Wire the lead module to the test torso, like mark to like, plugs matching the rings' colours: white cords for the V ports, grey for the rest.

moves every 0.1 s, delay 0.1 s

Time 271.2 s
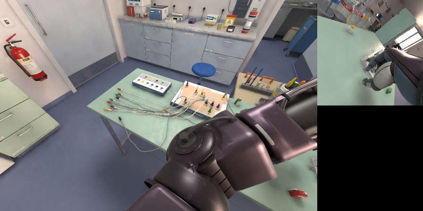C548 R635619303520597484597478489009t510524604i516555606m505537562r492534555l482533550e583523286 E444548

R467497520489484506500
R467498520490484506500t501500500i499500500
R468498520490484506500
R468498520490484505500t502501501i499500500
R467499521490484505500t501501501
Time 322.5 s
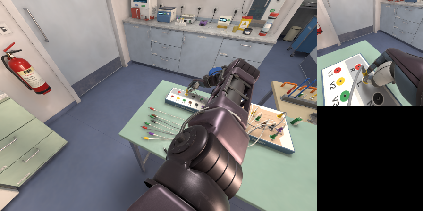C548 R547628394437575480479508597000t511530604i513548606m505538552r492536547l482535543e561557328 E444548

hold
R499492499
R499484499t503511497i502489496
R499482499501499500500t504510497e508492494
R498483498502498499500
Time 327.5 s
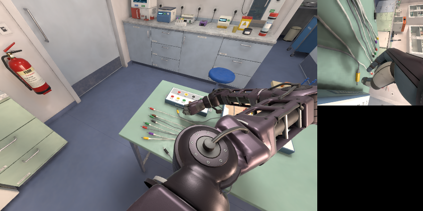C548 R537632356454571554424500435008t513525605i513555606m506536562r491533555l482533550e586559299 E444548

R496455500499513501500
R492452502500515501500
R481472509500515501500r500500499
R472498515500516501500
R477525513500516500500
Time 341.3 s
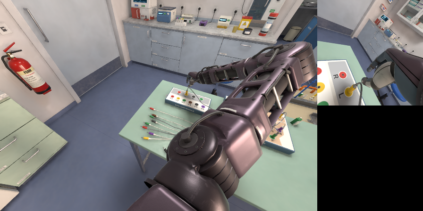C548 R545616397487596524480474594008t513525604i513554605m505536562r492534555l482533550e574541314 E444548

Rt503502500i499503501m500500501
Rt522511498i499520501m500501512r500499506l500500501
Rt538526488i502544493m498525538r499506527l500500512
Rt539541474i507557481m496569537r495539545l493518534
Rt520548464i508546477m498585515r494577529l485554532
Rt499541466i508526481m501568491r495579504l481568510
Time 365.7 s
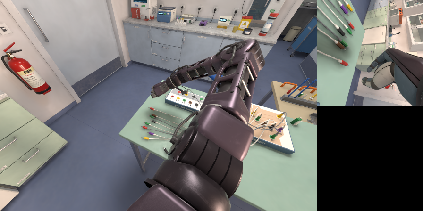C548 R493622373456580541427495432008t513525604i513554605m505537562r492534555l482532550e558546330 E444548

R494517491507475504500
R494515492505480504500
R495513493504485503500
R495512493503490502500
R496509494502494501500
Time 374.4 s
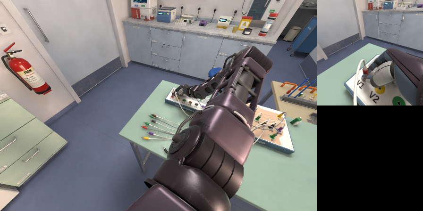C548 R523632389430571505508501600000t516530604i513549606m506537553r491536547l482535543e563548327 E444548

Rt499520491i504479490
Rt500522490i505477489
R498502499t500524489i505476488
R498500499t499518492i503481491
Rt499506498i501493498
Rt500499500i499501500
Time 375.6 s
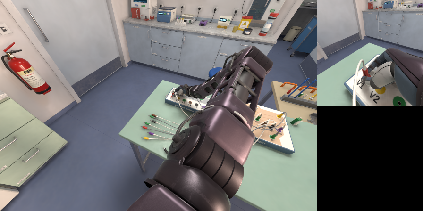C548 R523632389430571504508502600006t515527604i513552606m506537553r491536547l482535543e563548326 E444548

R498493499500500493500t498499501i500501500m500499506r500499503l500499503
R496488500500501486500m500500503r500497504l500498504
R496485499499501483500m500500502r500498503l500499503
R496484497499500483500t499499500m500500502l501499503
R496485497499499483500r500500502
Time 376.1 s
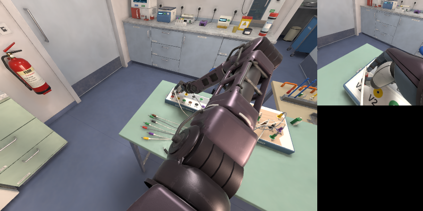C548 R523627389445583505510501600007t513526605i513554606m506536559r492533553l482533548e563542325 E444548

R495486499499499482500t499506500i500494500m499501503r500501502
R495489500499500482500l500500501
R495493500499500483500i501494500
R496496499498500483500t500506500i501493500m500500501
R497498499499500484500t501506499i501494499e441489510
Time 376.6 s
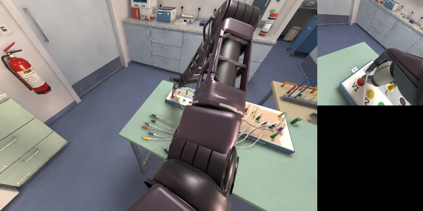C548 R522622389474597503509500600000t512531605i513548606m505537562r492534555l482533550e542524330 E444548

R497500498499500490500t501506500i501493499
R498502498t500507499i501494498
R501504499t500507499i500498499e495505503
R502508500t501509497i501492497
R500511500t502518493i503481493m500500498r500500498l500501498
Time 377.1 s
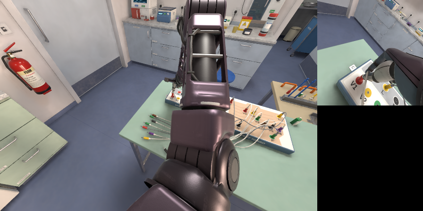C548 R522623389486599502509500600000t512535605i513547606m505536563r492534555l482533550e524521334 E444548

R500514499500500499500t503526487i505472486m500500497l501500498
R501516498i505473487r500500497e494513507
R502518498t502521491i504479491m500500497l501500498e494514507
R502518499t501515494i502485494m500500497r500500498e497513506
Rt501511496i502489496r500501498l500500498e499511505
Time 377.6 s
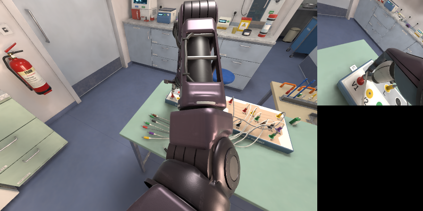C548 R522625390486599503508498600000t512534605i513546606m505537558r492534552l483533547e522524337 E444548

Rl500501499
Rr500501500
Rt501510497m500500501
Rl500500501
R501508499
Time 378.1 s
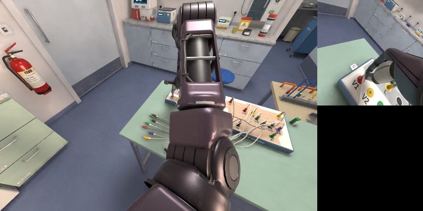C548 R522626390486599503508498600000t513535605i514546606m505536558r492535552l482534546e521525337 E444548

R502502499
R501502499t501506498i501492497m500500501r500500501
Rt500498499i499500499m500500503r500500502l500500501
R500502499t500491499i499507499m500500504r500499503
Rt500490500i498508499l500500501
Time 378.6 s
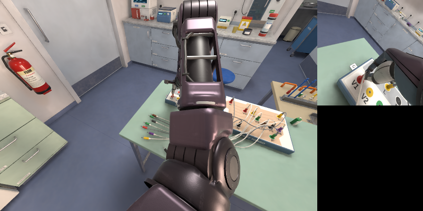C548 R522625389487599502509499600000t512533604i514547606m505536561r492534553l482534548e521523335 E444548

Rt500490500i498508499l500500501
Rt500495500i499504500r500500501l500500501
R500499498t500499500
Rl501499501
R502493499
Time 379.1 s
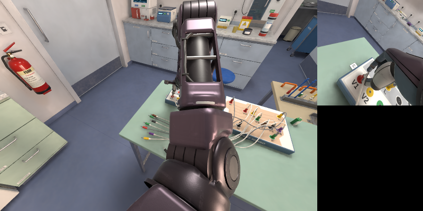C548 R522626389487599502509499600008t512525604i513554605m505537562r492534555l482534549e521524335 E444548

R505486499
R504482498
R501481498500499500500
R499479497500496499500
R496477494501492498500
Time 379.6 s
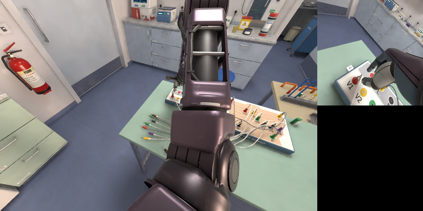C548 R523618388487599502507499600008t512525604i513554605m505537562r492534555l483533550e524518332 E444548

R492481486502486497500
R487488478503481495500
R483494473505475494500
R482499471505470493500
R483502470506467493500
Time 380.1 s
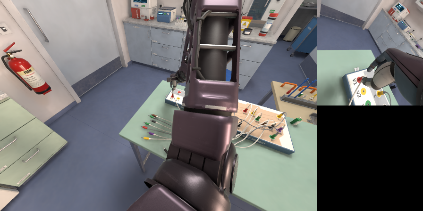C548 R518611379494600504473494596008t512525604i513554605m505537562r492534555l483533550e525510326 E444548

R484503470507467494500e515499496
R485504471508467494500e525502496
R484504470508466494500e521503497
R484504470509466495500
R485505470509467496500
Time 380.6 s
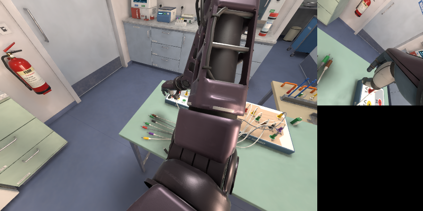C548 R509612364500598518421489560008t512525604i513554605m505537562r492534555l483533550e531508323 E444548

R485506471510467497500
R485506471510467497500
R486506470510467498500e499507506
R487507470511467499500e499509507
R487509472511468500500e501512508
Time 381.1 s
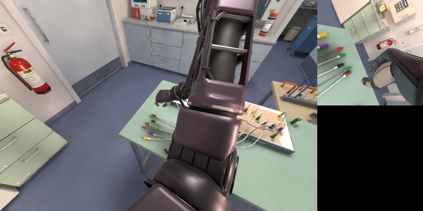C548 R502615348489593534401488500008t512525604i513554605m505537562r492534555l483533550e533511325 E444548

R487511472511467501500e502514509
R488512473511467502500e502516510
R488513473511467503500e502517511
R488515475511468504500e502520512
R489516476511468505500e501522512
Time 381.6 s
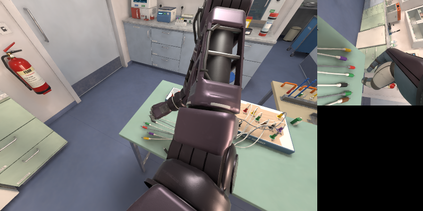C548 R494621334462584539420492440008t512525604i513554605m505537562r492534555l483533550e534518330 E444548

R490517477510469505500
R490517478509471505500
R491516480507475505500
R492515482505481505500
R492512485503487504500
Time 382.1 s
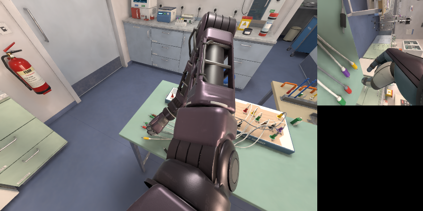C548 R488630322437573525462499408008t512525604i513554605m505537562r492534555l483533550e535530335 E444548

R493510486502492502500
R496506491501496501500
hold
hold
R495510501500494499500e488509505
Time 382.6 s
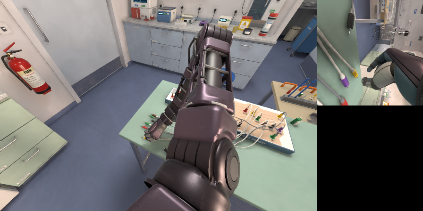C548 R486634318432571520472500404008t512525604i513554605m505537562r492534555l483533550e536537337 E444548

R491520503500488499500e480519509
R493521503500490500500
R497517501500495500500
R500509499
R500502499
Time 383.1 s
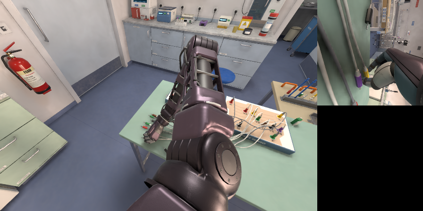C548 R483642319430571511485500401008t512525604i513554605m505537562r492534555l483533550e531544340 E444548

hold
Rt501505500i501496500
hold
hold
Rt501505500i501495500
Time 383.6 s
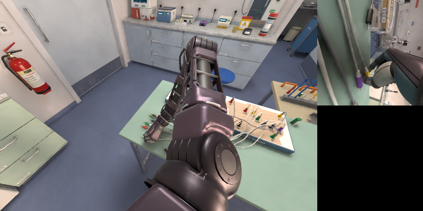C548 R483642319430571511485500401004t512528604i513553605m505536562r492534555l483533550e531545340 E444548

Ri500495500
Rt501500500i500494500
Rt501504498i501495498
Rt501508497i502490496m500500498r500500498l500500499
R499500500t501511496i502489495m500500497l500500498
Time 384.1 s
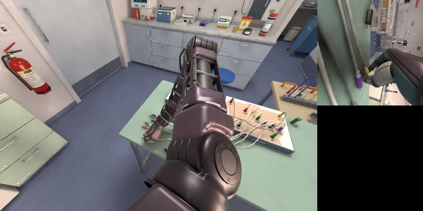C548 R483642319430571510485500401002t513530604i513551606m505537562r492534555l483533550e531545340 E444548

R499495500r500500497
R500488500m500500497l501500498
R500480499t500507498i501493498m500500497r500500498l501500498
R500477499t500504499i500496499r500500498l500500498
R499485499m500500497r500500498
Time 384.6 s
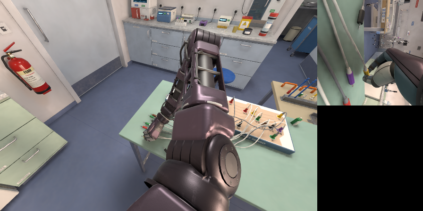C548 R484636319430571511485500401001t513530604i513550605m505537558r492534552l483533547e530540339 E444548

R499495499m500500499r500501499l500501499
Ri501495499l500501500
hold
hold
R500499499
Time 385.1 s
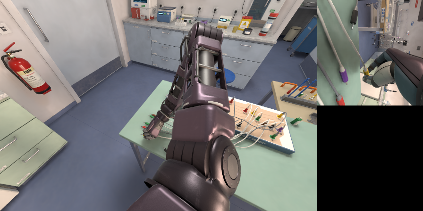C548 R483634319430571511485500401001t512530604i513551606m505537556r492534551l482534546e530536338 E444548

R501497502500501500500t501509497i501491497r499501499
R503493506499503499500t501510497i501490497m500500498r499501498l500501498
R505489511497506498500t501511497
R508487515495510496500m500500498r500501498
R509485517492515495500m500501498r500501498l500500499
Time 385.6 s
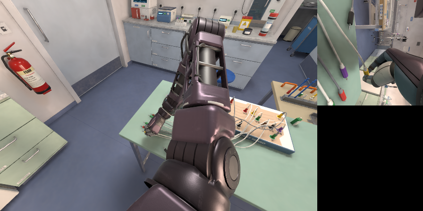C548 R485630323433573513478498402000t513531604i513550606m505537555r491535549l482535544e530533337 E444548

R509483519489520494500i502490496l500500499
R510482520487524493500
R510483521485526493500t501512495i502487495e495484494
R511484522484528493500t501514495i502485495e494486495
R512485522483529494500t502516494i503483494e496489495
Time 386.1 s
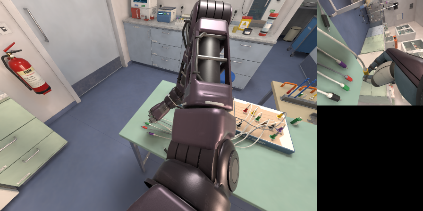C548 R492622334450584519440481422000t513531604i513550605m505538553r491536547l482535543e528524334 E444548

R512487523483529495500t502518492i503481492
R513489524482528496500t503520491i504480491
R514490524482529497500t502518492i501482492r500500499
R515491524482529499500t505519492i499480491e502499499
R516492524482529500500t506521491i503479490e502501501
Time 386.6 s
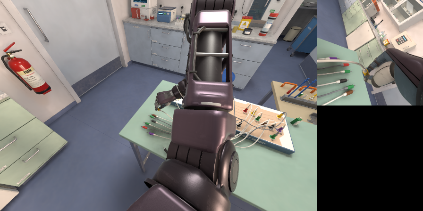C548 R500616347465593512409469473000t510532604i515549605m505538553r491536547l482535543e528519332 E444548

R516493525482529501500e510503500
R517495525482529502500t507521491e517503498
R517496524482529503500
R518495524482529504500t505520492i503482492
R517496523483528505500t504522490i504480491
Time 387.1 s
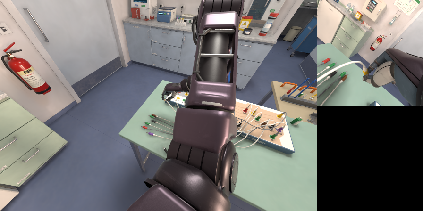C548 R510612362463593496415468541000t514531604i515549605m505538553r492536547l482535543e533520331 E444548

R518496523483528506500
R519497523483528507500i500479490
R520497523483529508500t504519492i502482492e505507502
R520498522484529509500t504522490i504480491e505507502
R521499520485529510500e507507502
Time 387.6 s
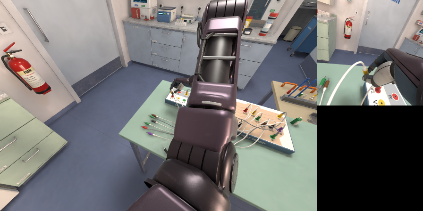C548 R519611373449585491448478583000t514531604i514549605m505538553r492536547l482535543e536523331 E444548

R522500519486529511500e509507501
R522504517488526511500e510510501
R520509515490523510500
R514514511492518508500t501518493i503483493m500500499
R507517506494514507500t501516494i503485494
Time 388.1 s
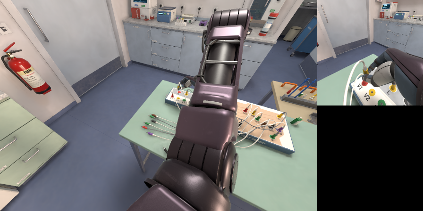C548 R530613383431572501495494600000t515531604i513549605m505538553r492536547l482535543e541527332 E444548

R502518501496510504500t500514495i502487495
R500516499498505502500t500510497i501492497
R499513499
R500510500500501500500
R500507499
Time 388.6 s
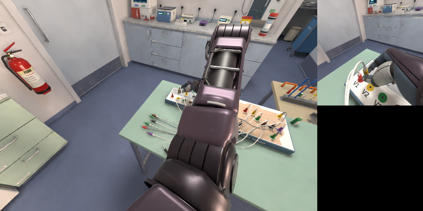C548 R531622384427568506508500600001t514531604i513550605m505538552r492536547l482535543e546534333 E444548

hold
hold
hold
R500507498
R501514497
R501514498
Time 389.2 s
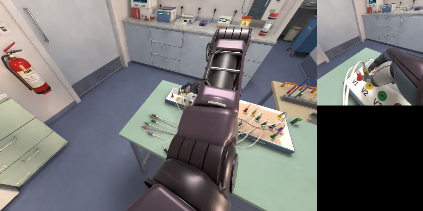C548 R532624384427568506508500600001t514531604i513550605m505538552r492536547l482535543e547537333 E444548

R500510499i502489497
R499507499
R499505499
R499503499
R499502499
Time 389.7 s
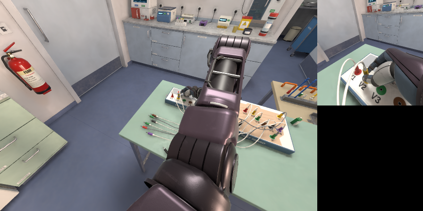C548 R532630384427568506508500600001t514531605i513550606m505538552r492536547l482535543e549542333 E444548

hold
hold
hold
R499502499
R499503499
Rt500512496i501488496
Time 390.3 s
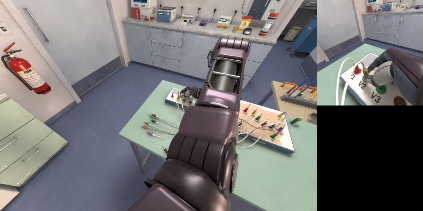C548 R532630384427568506508500600001t513531605i514550606m505538552r492536547l482535543e550542333 E444548

Rt501514495i502485495
Rt501517494i503483494
Rt502519492i504481492
Rt502521491i504479490
Rt501516494i502484493
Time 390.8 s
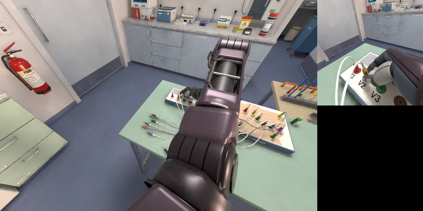C548 R532631384427568506508500600000t513531604i514550606m505538552r492536547l482535543e550543333 E444548

R499501500t501518493i503482493
R499503500t502520492i504480492
R499504500t502522490i504478490
R499505500t502523490i504477489
R499505500
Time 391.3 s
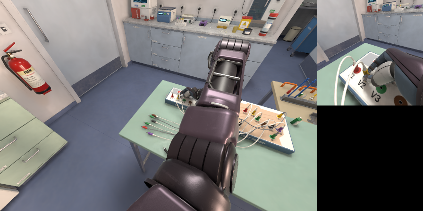C548 R532632384427568506508500600000t513531604i513549606m505538552r492536547l482535543e550544334 E444548

Rt502523490
hold
hold
hold
R498501499t502525489i503476488
R498500499t502526488i503475487m500500501
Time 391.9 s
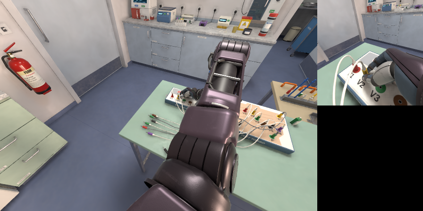C548 R532632385427568506508500600000t514531605i515549606m505538552r492536547l482535543e551545334 E444548

Rt501519492i502481491m500499503r500500501l500500501
Rt500505497i501494497m500499506r500498506l500499503
Rt499495500i500503500m500499508r500498505l501498506
Rt499493500i499504500r500498507
Rt499493500i499504500m500500504
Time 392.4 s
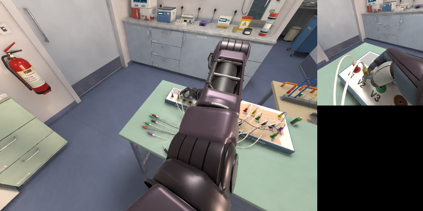C548 R532632384427568506508500600001t514530604i514550605m505536558r492534551l482534546e550544333 E444548

Rt499496500i499503500r500500503
Rt500499500i500501500m500500502l500500501
R499498500500500499500t500501500l500500501
R498493500500500492500
R497487500499500485500e481475503
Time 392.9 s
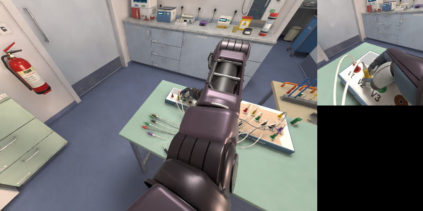C548 R532632384428569506508500600009t513524604i513554605m505536562r492534555l482533550e550544333 E444548

R496484499498500482500
R495484499499500482500
R496485499499500482500
R497486499498500482500t500504500i500496500
R496488499498500482500
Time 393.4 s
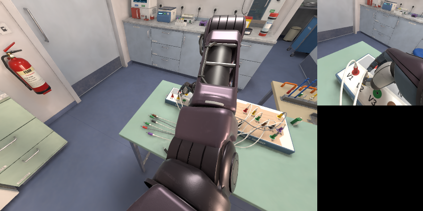C548 R531626384452588505509499600008t513525604i513554605m505536563r492534555l482533550e539529334 E444548

R496491500498500482500t500504500i500495500
R496495500498499482500t500504500i501495500
R497498499499500483500t500504500i501495500
R497500499500500489500i501495500
R498501499t500504500i500495500
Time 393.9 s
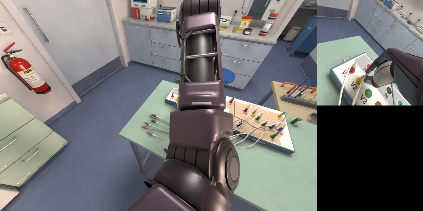C548 R531622384483599502508500600000t513530604i514548606m505536563r492534555l482533550e520521334 E444548

R500503499t500504500i501495499
R501507499t500505500i501494499
R500510499i500498500
R500513499499500500500t501511496i502489496m500500499r500500499l500500499
R500513499t502522491i504478490m500500497r500500497l500500498e499512506
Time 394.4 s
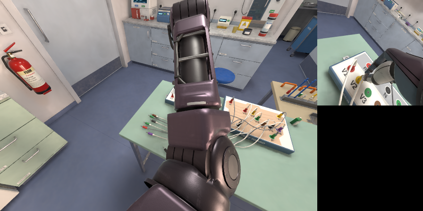C548 R531624385486599502508499600000t513532605i514544606m505536563r492534555l482533550e517523335 E444548

R500513499t503529485i505471484l501500498
R500512499t502526488i504476487m500500497l501500498
Rt502520492i503482491m500500497r500500498l501500498
Rt501514495i502488495r500500498l500500498
Rt501511497i502491497m500500498r500501498l500501499
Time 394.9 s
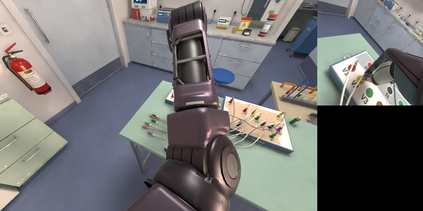C548 R531626386486599503508498600000t513533605i514542605m505536559r492534552l483533547e517526337 E444548

R500511498r500501499
R500507498m500500501r500501500
R499502499t500511497r500500501l500500501
R499501499t499507497i499495498m500500502r500500502
Rt499499499i498504500m500500503l500499502
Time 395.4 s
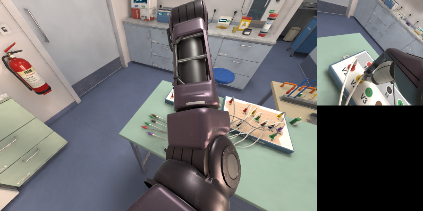C548 R531625385486599502508499600000t514532605i516541605m505536558r492534551l482534546e517525336 E444548

R499502498t499493499i497511500m500500504r500500502l500499502
Rt500493499i497515500l500499502
Rt500494499i497515499r500500502
Rt500497500i498512499l500500501
Ri499502500l500500501
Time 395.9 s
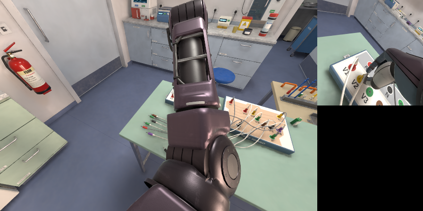C548 R531626384487599501508500600007t512526604i513553605m506536562r492534554l482532549e517525335 E444548

R500498499i500498501r500500501
R502491499t500501500
R504485498
R503483498
R501483498500499500500
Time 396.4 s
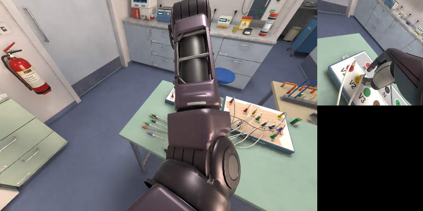C548 R532623384486599501508500600008t512525604i513554605m506536562r492534555l482532550e518522334 E444548

R498480499501495499500
R494479498502491497500
R487482494502485496500e503485490
R479487491503480495500e509487490
R474492489505475494500e515490491
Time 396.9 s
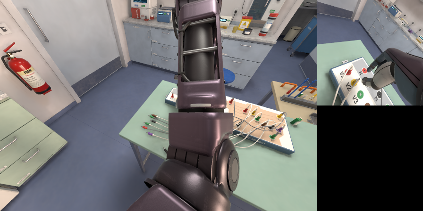C548 R530613383490599502495498600008t512525604i513554605m506536562r492534555l482532550e520514329 E444548

R472497487506471494500e520494493
R473500485506469493500e524497495
R475500484507468493500e522499496
R476500481508468494500e521500496
R477500480508468495500e515501497
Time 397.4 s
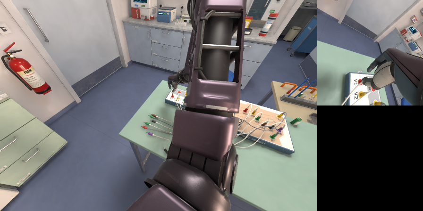C548 R516611377499599510444491582008t512525604i513554605m506536562r492534555l482532550e528510325 E444548

R477500479509468495500e509502499
R478501478510468495500e514503498
R479501478510468496500
R480502477510468497500
R481504477510468498500
